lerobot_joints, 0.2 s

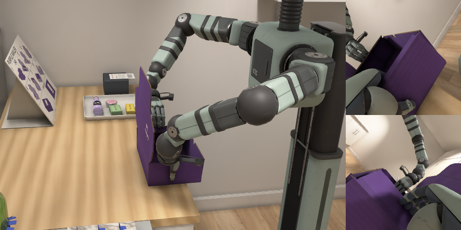R joints 96 53 41 100 -12 -41 -114, 425 -122 884, -1 53 -85, 1 85 53, 56, tips 12 5 104, 18 73 105, 3 75 105, -11 73 102. L joints 91 43 60 95 31 -31 -133, 431 121 829, -3 -10 -99, 21 97 -11, 3, tips 13 -35 104, 18 -52 104, 4 -50 104, -10 -49 100. Torso joints 742. Base. Camera 701 1270 1530, -21 -90 -39, -98 21 3
{"right_j1.pos": 96.3, "right_j2.pos": 53.3, "right_j3.pos": 41.3, "right_j4.pos": 100.1, "right_j5.pos": -12.5, "right_j6.pos": -41.0, "right_j7.pos": -113.6, "right_grip.pos": 69, "right_thumb_x.pos": 12.4, "right_thumb_y.pos": 5.5, "right_thumb_z.pos": 104.4, "right_index_x.pos": 17.7, "right_index_y.pos": 73.0, "right_index_z.pos": 105.4, "right_middle_x.pos": 3.2, "right_middle_y.pos": 75.0, "right_middle_z.pos": 105.3, "right_ring_x.pos": -10.8, "right_ring_y.pos": 73.2, "right_ring_z.pos": 102.1, "left_j1.pos": 91.2, "left_j2.pos": 42.9, "left_j3.pos": 60.2, "left_j4.pos": 94.9, "left_j5.pos": 30.9, "left_j6.pos": -30.9, "left_j7.pos": -132.7, "left_grip.pos": 4, "left_thumb_x.pos": 13.1, "left_thumb_y.pos": -35.4, "left_thumb_z.pos": 103.9, "left_index_x.pos": 17.8, "left_index_y.pos": -52.3, "left_index_z.pos": 103.9, "left_middle_x.pos": 3.6, "left_middle_y.pos": -50.1, "left_middle_z.pos": 103.8, "left_ring_x.pos": -10.3, "left_ring_y.pos": -48.7, "left_ring_z.pos": 100.4, "t1.pos": 742.3, "forward.pos": 0.0, "left.pos": 0.0, "turn_left.pos": 0.0}

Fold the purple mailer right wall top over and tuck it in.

{"right_j1.pos": 104.2, "right_j2.pos": 49.3, "right_j3.pos": 37.6, "right_j4.pos": 104.0, "right_j5.pos": -4.0, "right_j6.pos": -33.7, "right_j7.pos": -113.2, "right_grip.pos": 69, "right_thumb_x.pos": 12.3, "right_thumb_y.pos": 5.7, "right_thumb_z.pos": 104.4, "right_index_x.pos": 17.9, "right_index_y.pos": 73.5, "right_index_z.pos": 105.6, "right_middle_x.pos": 4.1, "right_middle_y.pos": 74.9, "right_middle_z.pos": 106.3, "right_ring_x.pos": -10.8, "right_ring_y.pos": 73.4, "right_ring_z.pos": 102.1, "left_j1.pos": 90.8, "left_j2.pos": 42.7, "left_j3.pos": 60.0, "left_j4.pos": 94.5, "left_j5.pos": 30.8, "left_j6.pos": -30.9, "left_j7.pos": -133.0, "left_grip.pos": 0, "left_thumb_x.pos": 8.3, "left_thumb_y.pos": -59.9, "left_thumb_z.pos": 90.6, "left_index_x.pos": 16.9, "left_index_y.pos": -37.0, "left_index_z.pos": 98.1, "left_middle_x.pos": 3.8, "left_middle_y.pos": -43.5, "left_middle_z.pos": 100.5, "left_ring_x.pos": -10.3, "left_ring_y.pos": -47.9, "left_ring_z.pos": 100.1, "t1.pos": 741.9, "forward.pos": 0.1, "left.pos": 0.0, "turn_left.pos": 0.0}
